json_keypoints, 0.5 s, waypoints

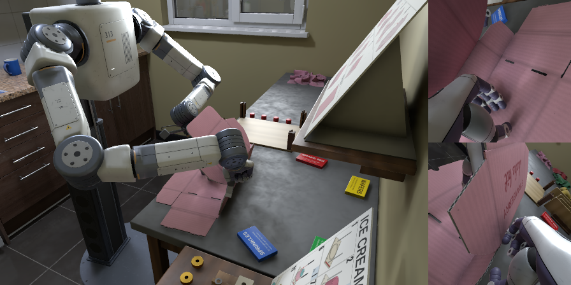R 537 -161 66, -2 1 -100, -4 100 1, 26, tips 16 17 106, 17 74 106, 6 43 74, -10 40 66, -21 39 60. L 421 -43 17, 3 9 -100, -87 49 2, 24, tips 14 -25 124, 21 -62 124, 4 -67 126, -12 -68 122, -27 -70 110. Base. Camera 713 -860 602, -27 84 -47, 95 30 -2
{"right": {"points": [539.1, -161.7, 186.3, 538.1, -184.0, 66.2, 536.4, -138.0, 66.5], "thumb": [16.3, 17.4, 106.4], "index": [16.7, 73.6, 105.5], "middle": [6.3, 43.3, 74.0], "ring": [-9.7, 40.1, 66.0], "little": [-21.3, 39.2, 59.7]}, "left": {"points": [418.0, -53.6, 136.8, 402.1, -32.2, 17.7, 440.8, -53.8, 17.0], "thumb": [14.4, -25.3, 124.3], "index": [21.0, -61.7, 124.1], "middle": [4.2, -67.5, 125.5], "ring": [-12.4, -67.7, 121.7], "little": [-27.4, -70.1, 109.6]}, "base": [0.0, 0.0, 0.000]}

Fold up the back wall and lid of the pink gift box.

{"right": {"points": [482.2, -156.6, 168.9, 483.9, -181.5, 48.8, 481.1, -131.5, 48.9], "thumb": [15.6, 17.9, 106.3], "index": [15.8, 81.3, 109.3], "middle": [6.3, 43.3, 73.9], "ring": [-10.5, 40.2, 65.8], "little": [-21.0, 38.6, 60.1]}, "left": {"points": [415.4, -50.5, 113.9, 395.3, -24.8, -3.8, 434.8, -46.8, -6.7], "thumb": [14.6, -27.2, 124.0], "index": [22.0, -68.7, 126.5], "middle": [4.4, -67.9, 125.3], "little": [-27.3, -70.0, 109.6]}}
